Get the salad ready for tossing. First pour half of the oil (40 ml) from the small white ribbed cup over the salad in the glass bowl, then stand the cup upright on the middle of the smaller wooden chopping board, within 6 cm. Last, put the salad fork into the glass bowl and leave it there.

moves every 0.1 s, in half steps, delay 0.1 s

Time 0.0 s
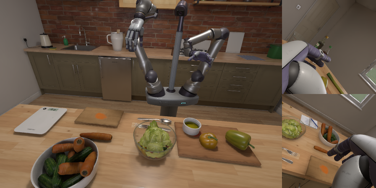C528 R496536468500600499464500407105t516488636i528615637m505616638r482616634 L598558479455516412412510547106t517512636i528385637m506384638r482384634

hold
R502500498
R509502495500494498500
R521508490502486498500
R536512486502480496500
R552516480503472494500
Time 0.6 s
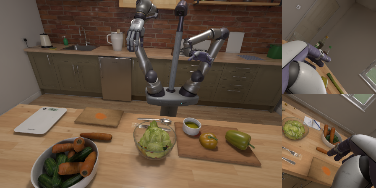C528 R498537467501600500468500405105t516488636i528615637m505616638r482616634 L598558479455516412412510547106t517512636i528385637m506384638r482384634

R567520477501464492500
R579522472501458488500
R592522470500452484500
R606520469496448481500
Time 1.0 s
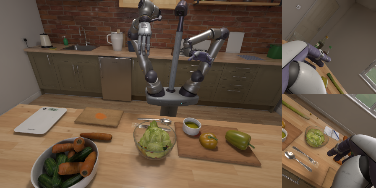C528 R512541461506600503494503400105t516488636i528615637m505616638r482616634 L598558479455516412412510546106t517512636i528385637m506384638r482384634

R614518470492448477500
R622514467487448472500
R624506467482452466500
R624498465478456461500
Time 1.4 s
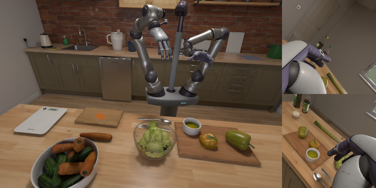C528 R538545454521598502533495406105t516488636i528615637m505616638r482616634 L598558479455516412412510546106t517512636i528385637m506384638r482384634

R619492459474464461500
R612484450470474459500
R599478440468486456500
R580476430468498456500
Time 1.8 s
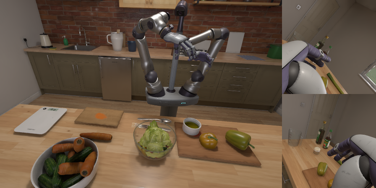C528 R565543444547588493553466422105t516488636i528615637m506616638r482616634 L598558479455516412412510546106t517512636i528385637m506384638r482384634

R561480416468512460500
R538488408472526465500
R516500405481536470500
R500514405493544473500
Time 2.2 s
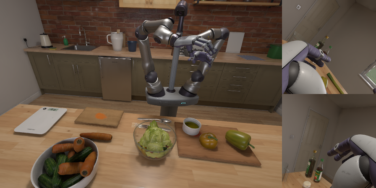C528 R579538425568567471534436431105t516488636i528615637m505616638r482616634 L598558479455516412412510546106t517512636i528385637m506384638r482384634

R487528418505548474500
R477542431517552472500
R471554449527552471500
R470566465533550473500
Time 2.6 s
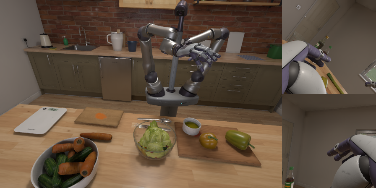C528 R577543406566554448494435425105t516488636i528615637m506616638r482616634 L598558479455516412412510546106t517512636i528385637m505384638r482384634

R468574480537546478500
R469584493540544480500
R469586505540542484500
R476584516539536490500
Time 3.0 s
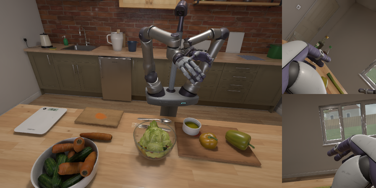C528 R569559401556558441456461419105t516488636i528615637m506616638r482616634 L598558479455516412412510546106t517512636i528385637m506384638r482384634

R479578524537532492500
R481570526533528493500
R487558529530522497500
R489548527526516499500
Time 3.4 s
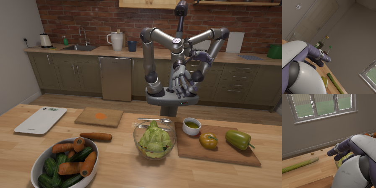C528 R564577405547570445433487427105t516488636i528615637m505616638r482616634 L598558479455516412412510546106t517512636i528385637m505384638r482384634

R491538523520512498500
R494526517514510500500
R499514510508506501500
hold
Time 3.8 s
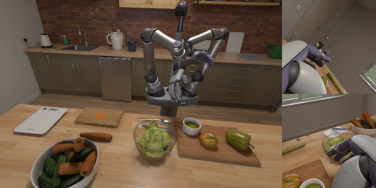C528 R561586411542577452426499433105t516488636i528615637m506616638r482616634 L598558479455516412412510547106t517512636i528385637m505384638r482384634

R500500500
hold
hold
R503512494
R505528488
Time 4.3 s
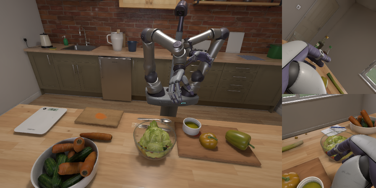C528 R562587411542578453425500433105t516488636i528615637m505616638r482616634 L598558479455516412412510547106t517512636i528385637m506384638r482384634

R508548479
R513562471
R518576464
R522580462
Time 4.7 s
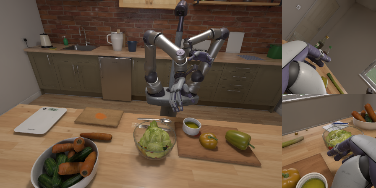C528 R564598406542578453425500433105t516488636i528615637m505616638r482616634 L598558479455516412412510546106t517512636i528385637m505384638r482384634

R524578462
R524566466
R519550474
R516536480
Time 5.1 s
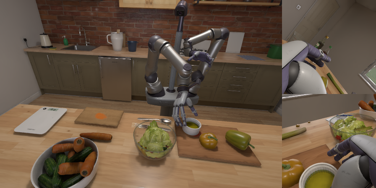C528 R569615397542578453426500433105t516488636i528615637m505616638r482616634 L598558479455516412412510546106t517512636i528385637m505384638r482384634

R514526485
R511522489
R507512495
hold
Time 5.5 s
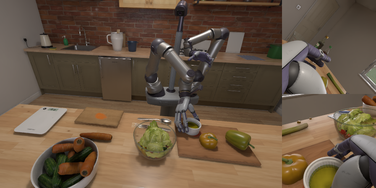C528 R572620395542578453425500433105t516488636i528615637m506616638r482616634 L598558479455516412412510546106t517512636i528385637m506384638r482384634

hold
Rt500502501i500497501m500497500r500497500
Rt500508501i499492501m500492500r501492500
Rt500511501i499489501m500488500r501488500
Rt500513500i499489500m500488500r501488500
Rt500511500i499490499m500488500r501488500
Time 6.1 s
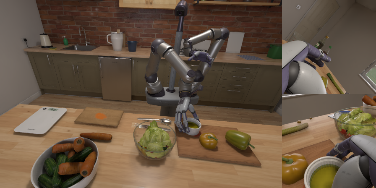C528 R572620395542578453425500433097t517495637i528608639m505609638r483609634 L598558479455516412412510547106t517512636i528385637m506384638r482384634

Rt500501500i500501500m500501500r500497500
Rt500511501i500496501m500499500
Rt501525501i499489502m500496500r500502500
Rt501533499i499482501m500492499
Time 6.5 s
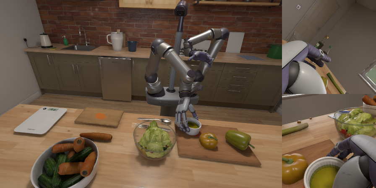C528 R572620395542578453425500433084t516502637i527603638m505603638r484601634 L598558479455516412412510546106t517512636i528385637m505384638r482384634

Rt502530499i499482501m500492499
Rt502531497i498478500m500488499r500497500
hold
hold
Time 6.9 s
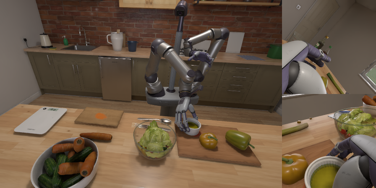C528 R572620395542578453425500433081t517505638i527603638m506602638r484601634 L598558479455516412412510547106t517512636i528385637m506384638r482384634

R494488497
R487472495
R475450489
R465434486
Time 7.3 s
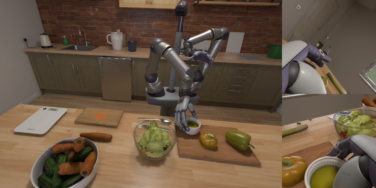C528 R570616394542578453425500433080t516505637i527602638m505601638r484598634 L598558479455516412412510547106t517512636i528385637m506384638r482384634

R452426481502502502500
R442426478
R431434472502504504500
R421444469501508506500
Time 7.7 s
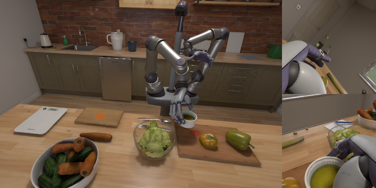C528 R558601390540579453424499435080t516505637i527602638m505601638r484598634 L598558479455516412412510547106t517512636i528385637m506384638r482384634

R415462467503510508500
R411474466503510510500
R409486464503512512500
R409492464503512512500
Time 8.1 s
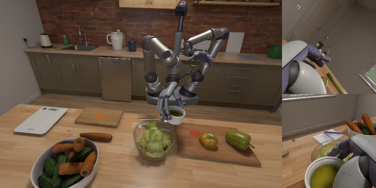C528 R541594384532582453421496439080t516505637i527602638m505601638r484598634 L598558479455516412412510547106t517512636i528385637m505384638r482384634

R409498464503512512500
R409496464503514512500
R419496467503512512500
R429498472503510510500t504532497
